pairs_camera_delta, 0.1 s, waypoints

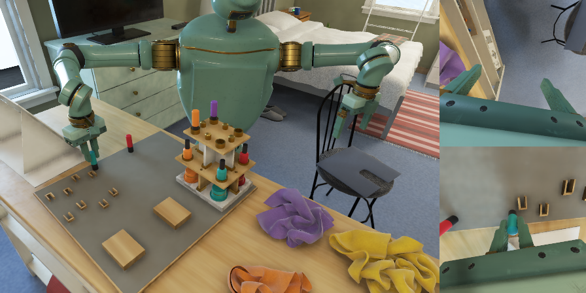R -403 29 908, -5 81 58, -56 46 -69, 17. L 408 -53 899, -5 81 58, 88 -24 41, 110. Camera 634, 5 -81 -58

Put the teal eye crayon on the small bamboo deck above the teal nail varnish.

R: position x=+1 y=-3 z=-2 grip=-17 | L: position x=+0 y=+0 z=+0 rotation rx=+0.0 ry=+0.2 rz=+0.1
